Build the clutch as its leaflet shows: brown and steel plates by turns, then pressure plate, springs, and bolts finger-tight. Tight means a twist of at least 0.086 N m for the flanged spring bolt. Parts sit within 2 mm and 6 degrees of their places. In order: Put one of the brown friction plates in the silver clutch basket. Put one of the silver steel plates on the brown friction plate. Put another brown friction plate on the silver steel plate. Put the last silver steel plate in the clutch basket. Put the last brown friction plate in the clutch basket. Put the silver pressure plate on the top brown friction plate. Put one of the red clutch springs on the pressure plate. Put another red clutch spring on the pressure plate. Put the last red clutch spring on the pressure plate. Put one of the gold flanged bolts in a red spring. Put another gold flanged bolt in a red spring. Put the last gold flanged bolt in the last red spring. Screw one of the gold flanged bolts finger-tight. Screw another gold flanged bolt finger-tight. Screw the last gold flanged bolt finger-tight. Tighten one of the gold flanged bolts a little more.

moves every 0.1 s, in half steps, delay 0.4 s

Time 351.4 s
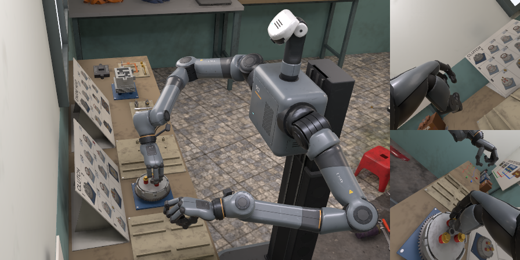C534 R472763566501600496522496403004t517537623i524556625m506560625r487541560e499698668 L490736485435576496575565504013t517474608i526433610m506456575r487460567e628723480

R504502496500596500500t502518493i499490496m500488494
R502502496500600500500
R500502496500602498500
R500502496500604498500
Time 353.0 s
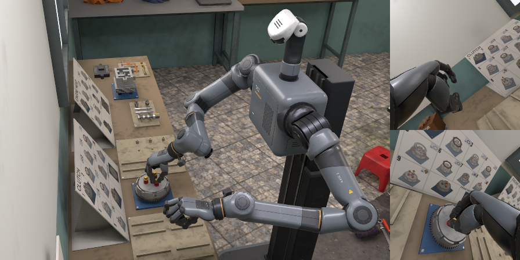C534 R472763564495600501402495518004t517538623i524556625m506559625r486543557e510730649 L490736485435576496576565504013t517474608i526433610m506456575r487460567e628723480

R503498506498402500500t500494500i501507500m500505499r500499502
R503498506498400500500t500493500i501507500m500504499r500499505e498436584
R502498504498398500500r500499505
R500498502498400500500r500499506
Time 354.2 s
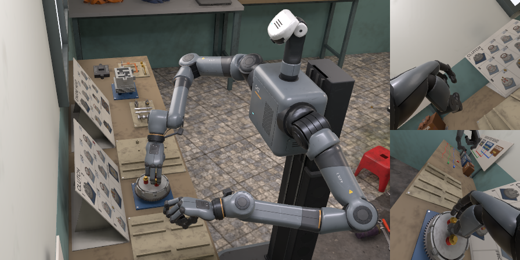C534 R472763566499600496496496400021t517528623i525565625m506566624r487541566e503698675 L490736485435576496575565504013t517474608i526433610m506456575r487460567e628723480

R498498498500400498500t500501500i500499500m500499500
R498500498500410500500t500503500i500495500m500496500
R498502498500428500500e488494416
R500500498502458498500t500503500i499495500m500496500
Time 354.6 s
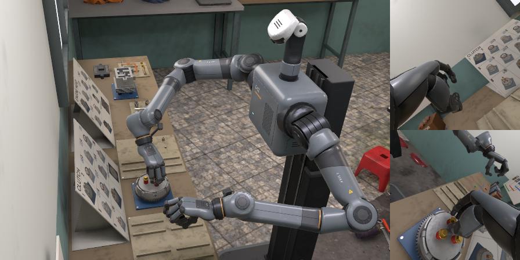C534 R471763566502600496559495419020t517529623i525564625m506565624r487541566e497698663 L490736485435576496576565504013t517474608i526433610m506456575r487460567e628723480

R500500500502486500500t500503500i499494500m500496500
Rt500503500m500496500
Rt500503500i500499499m500501500
R500500502500502500500t500503500i500500499
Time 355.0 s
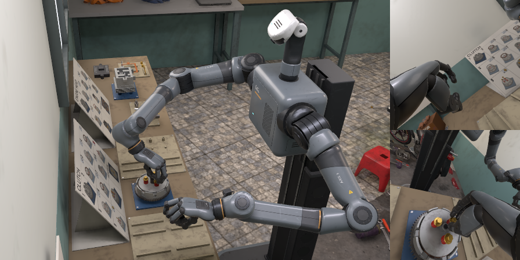C534 R471763566505600497593495464014t517531623i525560625m506562624r487541567e493700644 L490737485435576496576565504013t517474608i526433610m506456575r487460567e628723480

R500500500500504500500t500506498i500494498m500495498
R500500500500520500500t502515495i499488497m500489496r500500497
R502502500500538500500t503524489i499484494m500485493
R502502502500568500500t503525489i499485494m500486493r500500497
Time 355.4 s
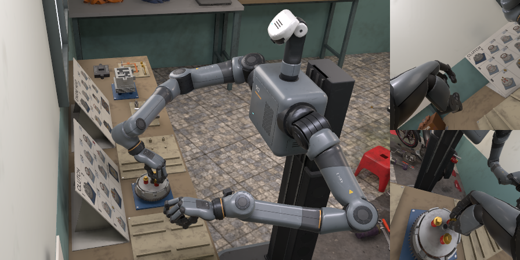C534 R471763566505600498595495469008t517535623i524557625m506561625r487541567e493699641 L490736485435576496575565504013t517474608i526433610m506456575r487460567e628723480

R502502502500598498500i499485494m500486493r500500497e520494604
R504502502500604498500r500500497
R504502502502598500500r500500497
R504502502502590500500m500485493r500500497
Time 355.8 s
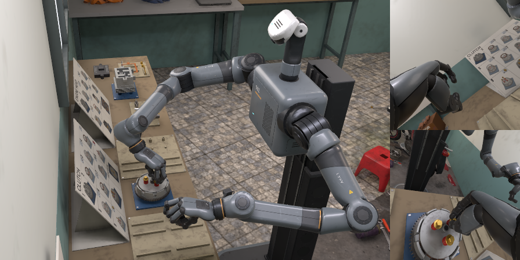C534 R471763566504600497586495449004t517537623i524554625m506559625r487541564e493700646 L490736485435576496575565504013t517474608i526433610m506456575r487460567e628723480

R502502502500582498500
R504502500498574498500i499485493r500501497
R504502500500572498500
R506502499500576498500
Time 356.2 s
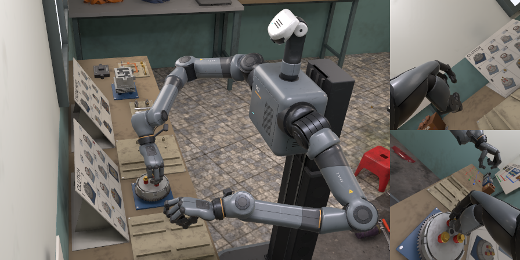C534 R472763566501600496528496404003t516537623i524554625m506559625r487541560e498697667 L490736485435576496575565504013t517474608i526433610m506456575r487460567e628723480

R504502498500582500500t505524489r500501499
R504502498500584500500
R502502498500580498500
R502502498500572498500
